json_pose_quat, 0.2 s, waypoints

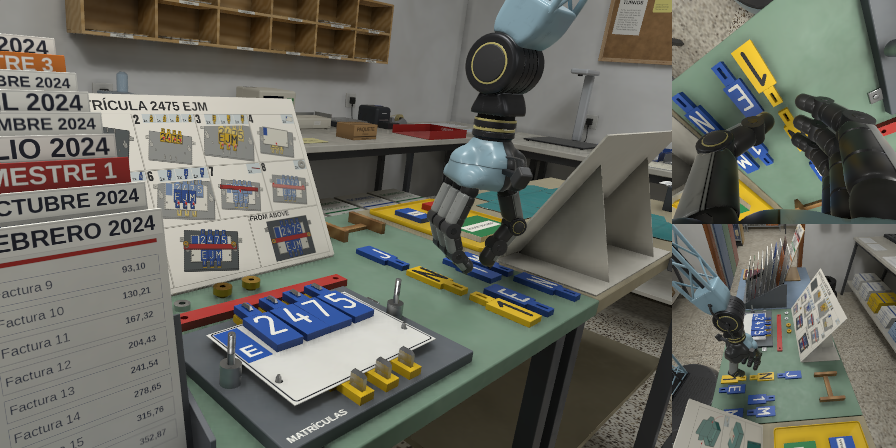R 651 -72 76, -1 0 -100, 33 94 0, 25, tips 0 -25 176, 30 23 178, 0 23 178, -30 23 178. Base. Camera 97 511 335, 82 -49 -29, -49 -87 9
{"arm": {"position": [0.651, -0.072, 0.076], "rotation": [0.003, -0.170, -0.985, 0.000], "gripper": 0.025, "thumb": [0.000, -0.025, 0.176], "index": [0.030, 0.023, 0.178], "middle": [0.000, 0.023, 0.178], "ring": [-0.030, 0.023, 0.178]}, "base": [0.000, 0.000, 0.000]}

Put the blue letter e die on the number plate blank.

{"arm": {"position": [0.625, -0.129, 0.065], "rotation": [0.002, 0.095, -0.995, 0.001], "ring": [-0.030, 0.022, 0.178]}}
